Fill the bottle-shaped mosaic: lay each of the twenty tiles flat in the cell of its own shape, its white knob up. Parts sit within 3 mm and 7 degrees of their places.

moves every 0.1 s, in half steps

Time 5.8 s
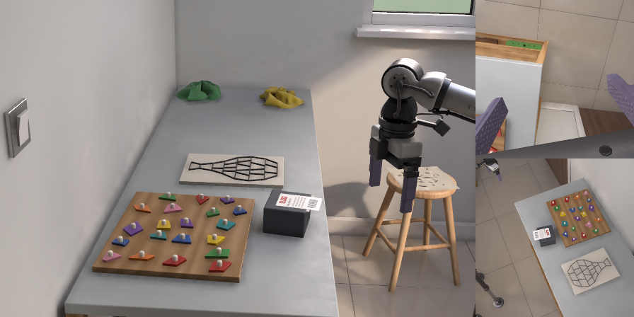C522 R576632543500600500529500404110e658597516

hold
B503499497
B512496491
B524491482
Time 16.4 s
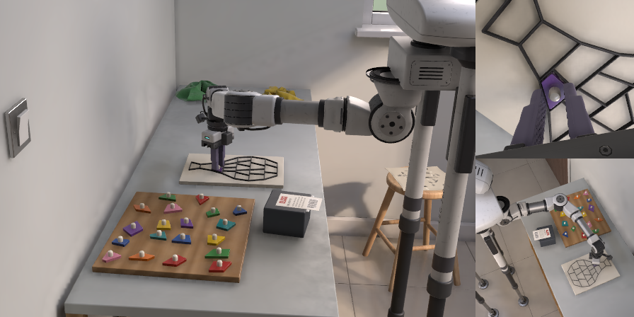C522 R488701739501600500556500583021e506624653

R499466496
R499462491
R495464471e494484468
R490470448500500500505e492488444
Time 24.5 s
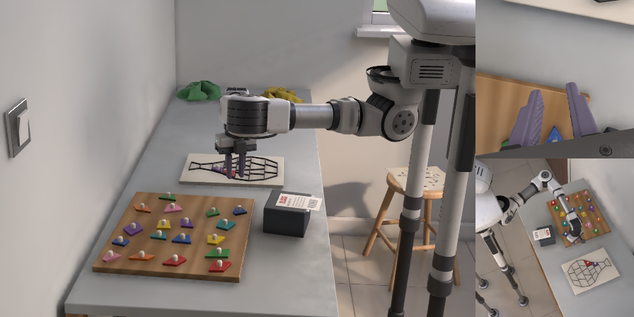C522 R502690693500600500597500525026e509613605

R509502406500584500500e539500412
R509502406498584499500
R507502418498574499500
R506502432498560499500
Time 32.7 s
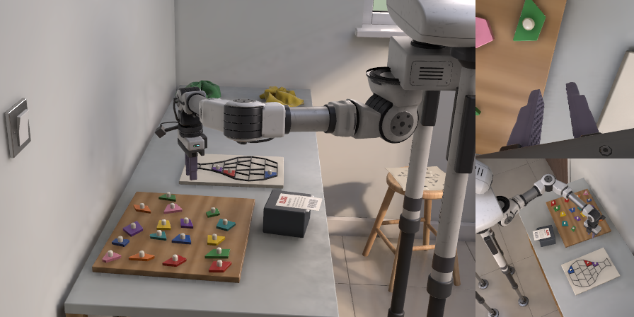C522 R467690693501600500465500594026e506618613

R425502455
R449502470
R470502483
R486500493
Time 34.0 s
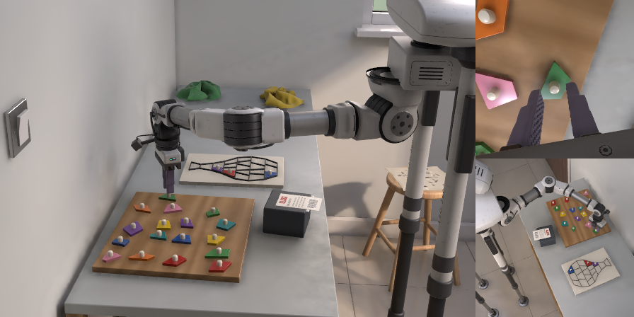C522 R455698685501600500465501594026e506622614

R500522500
R500514500
R500508500500500500480
R500504500
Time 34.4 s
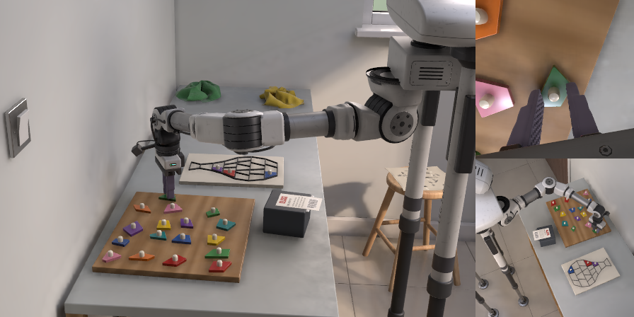C522 R455701686501600500465500594026e506624614

hold
hold
hold
hold
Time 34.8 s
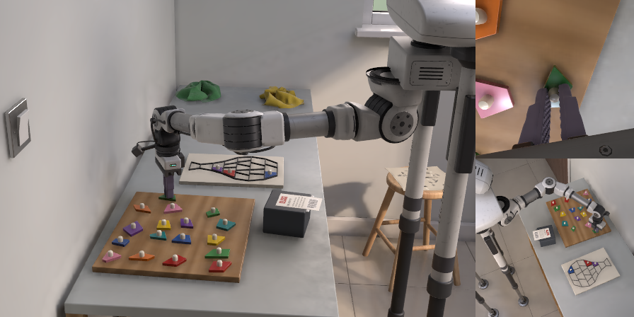C522 R455701686501600500465500594011e506624614

R500498500
R500490500
R500478500
R501468503500502500500
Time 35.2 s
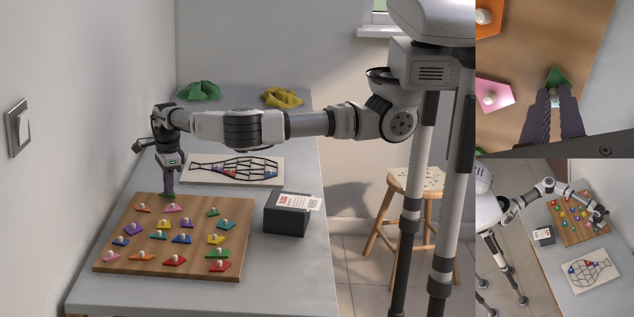C522 R455698686501600500465500594011e506623614

R505466510500508500500
R509468530500520500500
R511472553500532500500
R518480576500546500500
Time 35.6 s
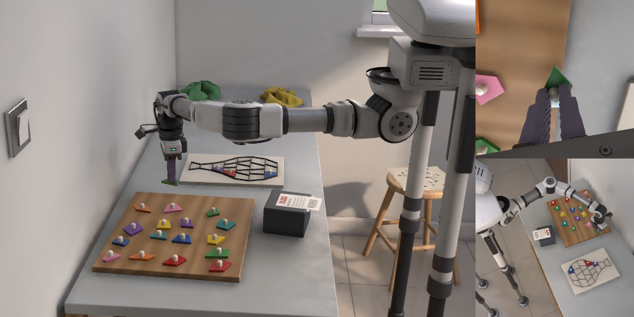C522 R457692694501600500483500598011e505620618

R523486593500558500500
R525492604500568500500
R527496611502572501500
R528504615502572501500
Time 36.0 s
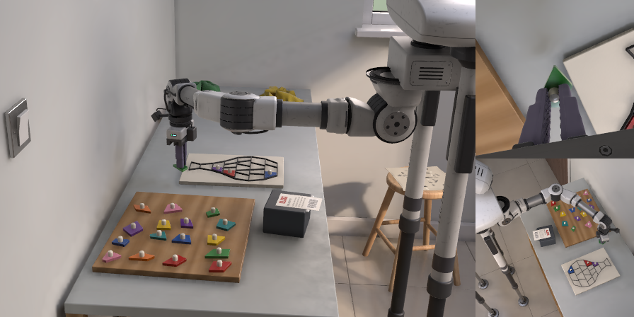C522 R462690717501600500534500594011e504620636

R529510614499570502500
R527516607499568502500
R523520599502564501500
R519520581502552501500
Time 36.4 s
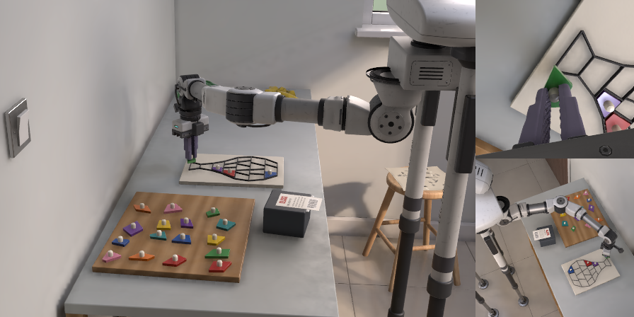C522 R468694740501600500575500567011e507623658

R515518560502538501500
R509510535500524500500
R503506516500512500500
R501502504
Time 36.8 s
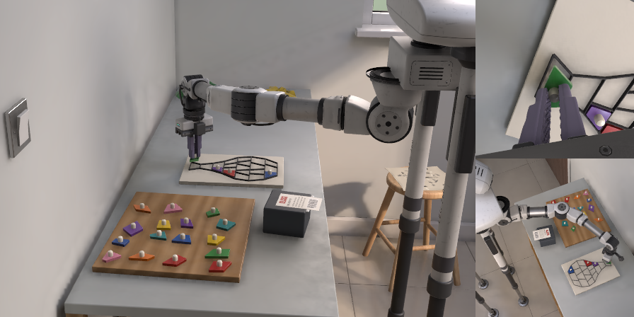C522 R469696747501600500584500554011e510626667

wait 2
R500500500
R500502500
R500512500
R501520498
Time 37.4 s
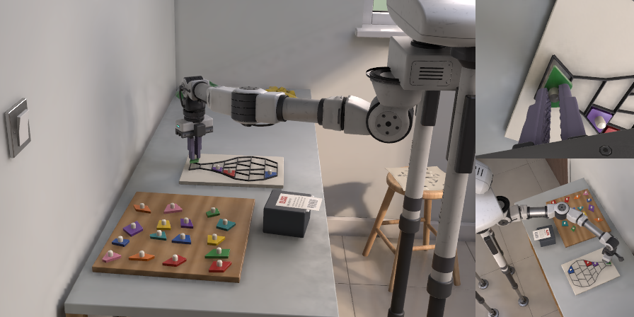C522 R469698747501600500584500554011e510626668

R501522498
R500518500
R499514502
R500512500
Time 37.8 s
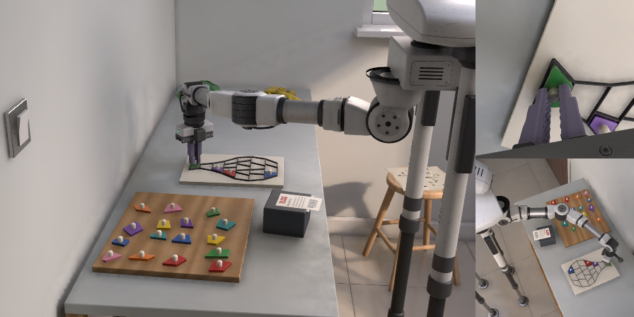C522 R469701747501600500584500554011e510628668

R500508500
R500506500500500500510
hold
hold
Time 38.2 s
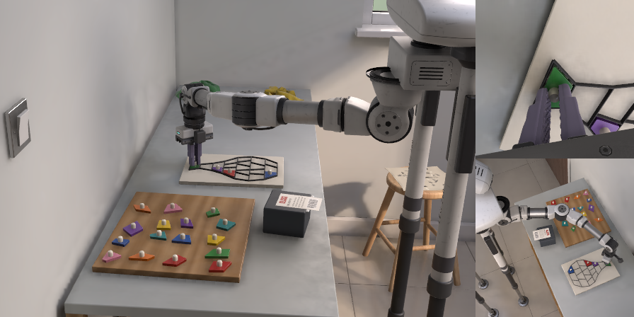C522 R469702747500600500584500554011e510629668

hold
hold
hold
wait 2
R500488500
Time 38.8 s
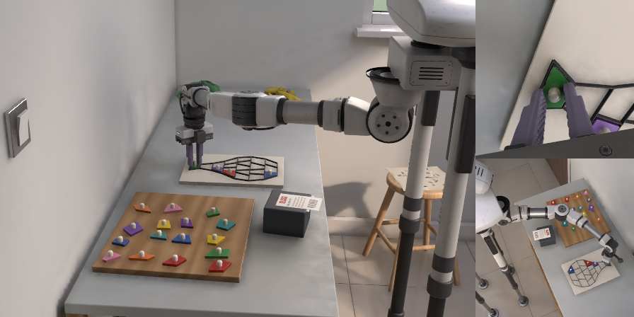C522 R469702746501600500584500554021e510629668

R501476498
R501466496
R502462488
R505464468
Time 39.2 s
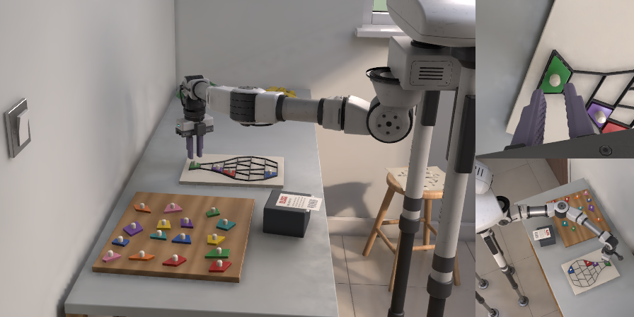C522 R470695745500600500584500554021e509625665

R512470447500500500505
R517478421
R519486401e478488387
R522492387e486494375
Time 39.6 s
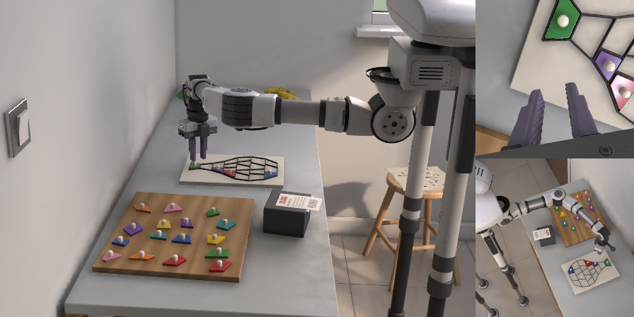C522 R474691726500600500584500554026e504621645

R525496379
R523498377
R523500377
R525502378498498499500
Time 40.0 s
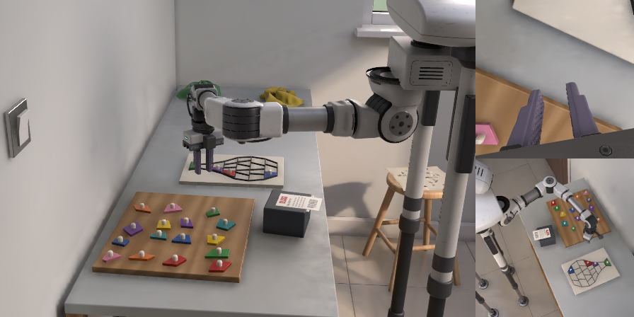C522 R479690699500600500584500554026e505619618

R525502378
R525504378
R524504381
R519504395
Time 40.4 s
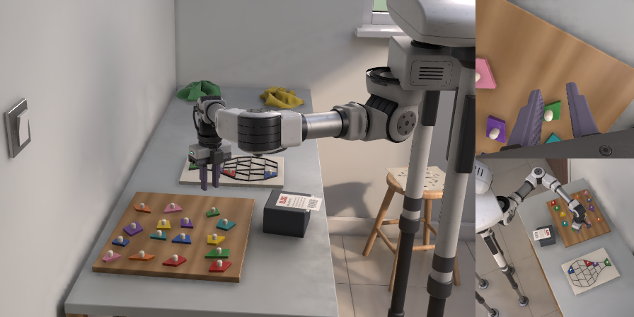C522 R485691674500600500584500555026e514617593

R517504413
R512502441
R506502464
R501502484
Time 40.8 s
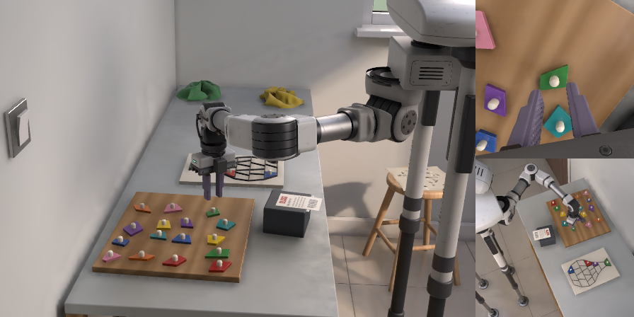C522 R487691662500600500584500555026e521616581

hold
hold
R500514500
R500528500
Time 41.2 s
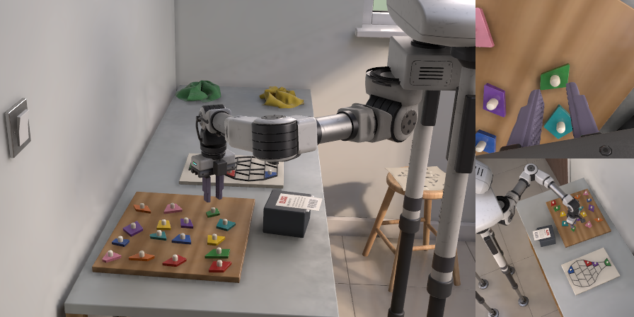C522 R487693662500600500584500555026e521616581

R500534500
R500532500
R500528500
R500522500
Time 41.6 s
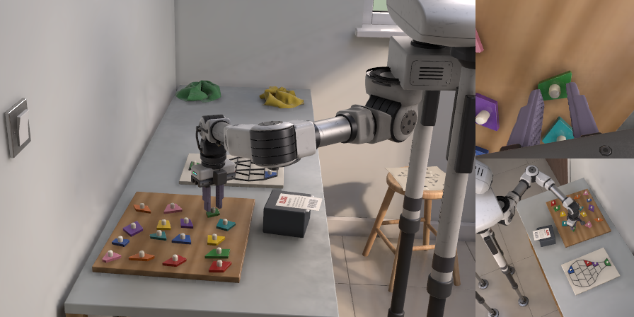C522 R487700662500600500584500555026e521620581

R500516500
R500510500500500500480
hold
hold
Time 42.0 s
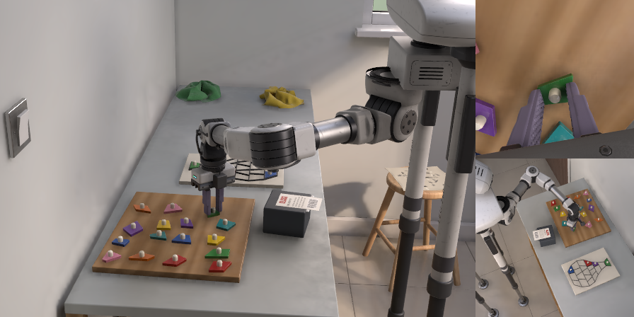C522 R487702662500600500584500555026e520621581

hold
hold
hold
R500498500
R500488500e501504498
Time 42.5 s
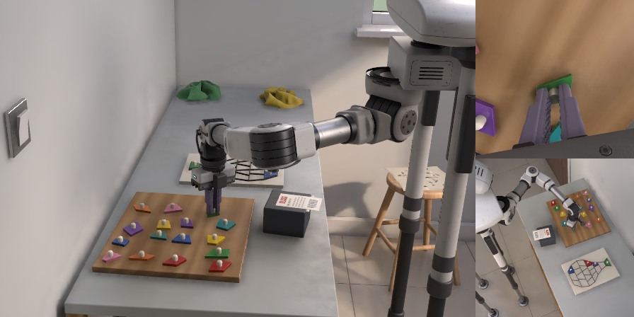C522 R487701662500600500584500555011e520621581

R500478500
R501470504
R502466513500502500500
R505468535500504500500
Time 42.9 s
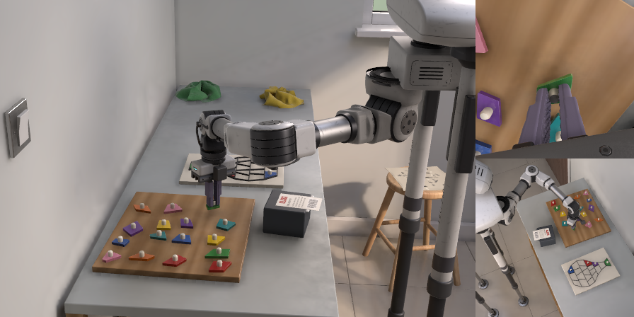C522 R487695663500600500584500555011e520619582

R507472560500506500500
R510478588500510500500
R515486611500512500500
R518492625500514500500
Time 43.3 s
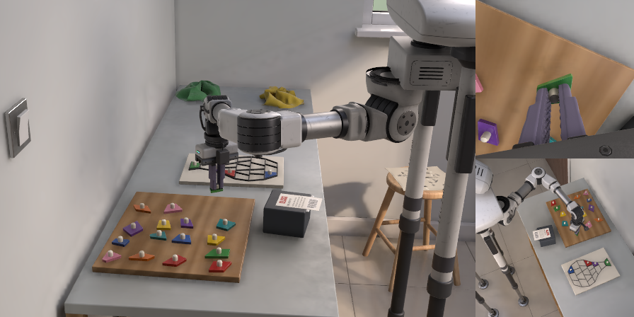C522 R489691681500600499587500549011e512617596

R518496631500516500500
R517498635500516500500
R519500636502514501500
R520506634502514501500
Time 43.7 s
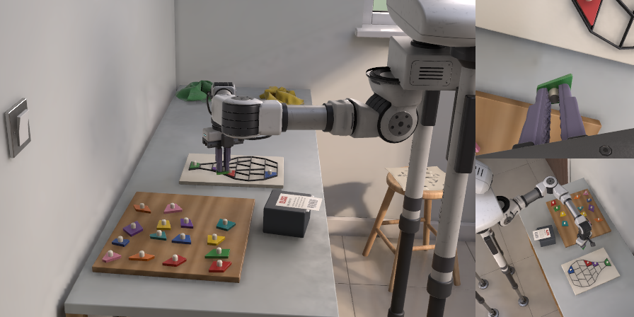C522 R493690711500600499592500538011e504618623

R518510631502516501500
R516516626502516501500
R515520617502512501500
R512522595500510500500
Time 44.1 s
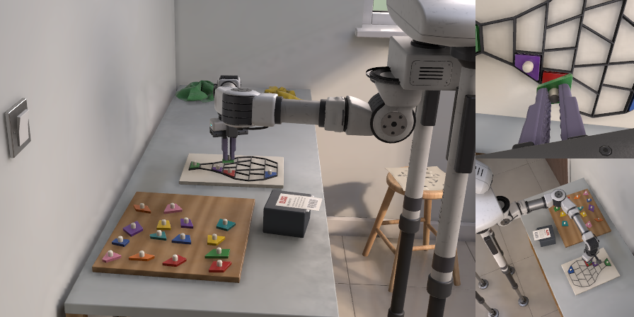C522 R497693738501600499596499528011e505622650

R508518570500508500500
R503512541502506501500
R500506517
R498502506
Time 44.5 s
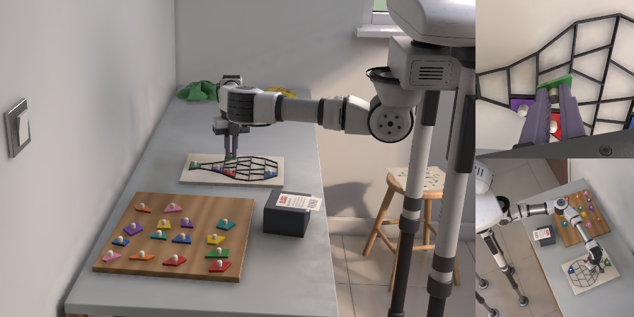C522 R498696749501600500597499524011e507624660

R499500502
hold
hold
R500510500
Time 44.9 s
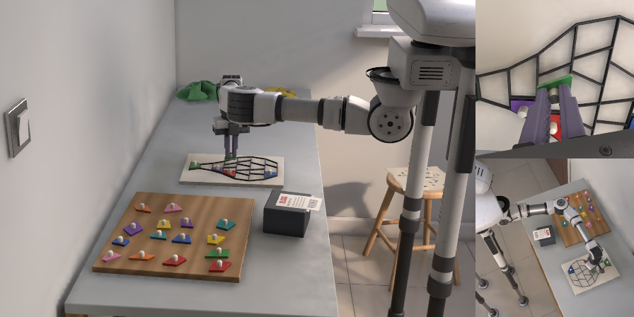C522 R498696749501600500597499524011e508624661

R500520500
R500522500
R500520500
R500516500
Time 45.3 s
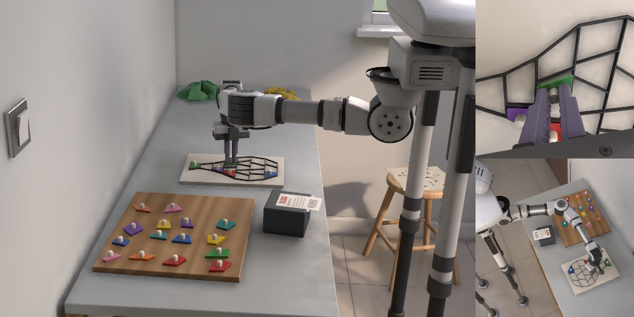C522 R498701749501600500597499524011e508626661

R500512500
R500508500
R500506500499500502510
hold
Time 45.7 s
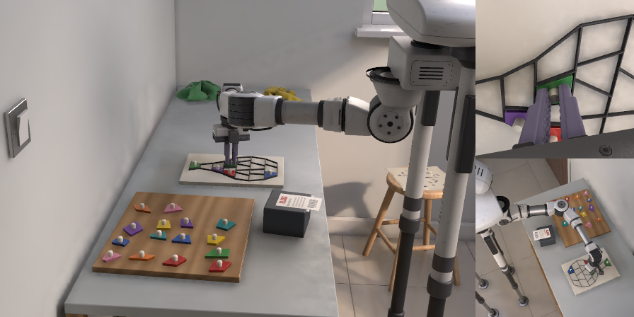C522 R498703749500600499597500524011e508627661

hold
hold
hold
hold
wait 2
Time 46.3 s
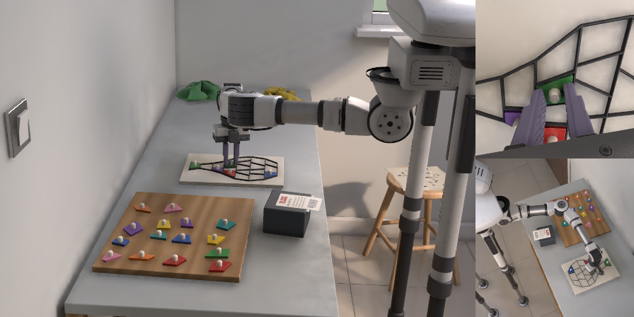C522 R498703749500600499597500524021e508627661

R500490500
R501476498
R498466495
R494464487
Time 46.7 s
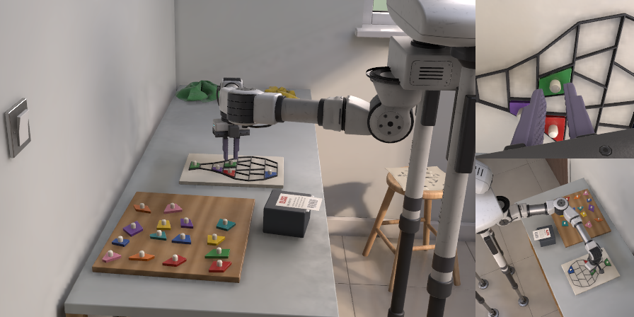C522 R498697748500600500597500524021e508625661

R485464469
R475468449501500498505
R463478424e484492425
R452486405e484498410
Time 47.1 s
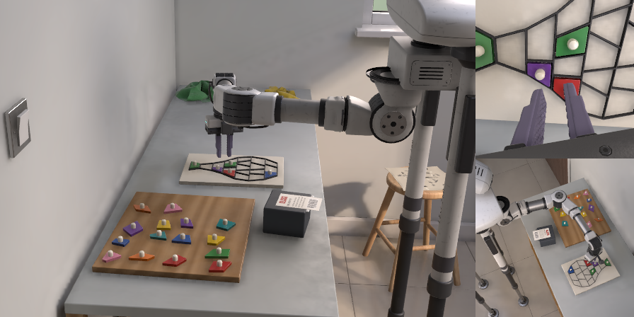C522 R491691735500600500597500524021e505621649

R446492393
R444496387
R442498385
R443500383
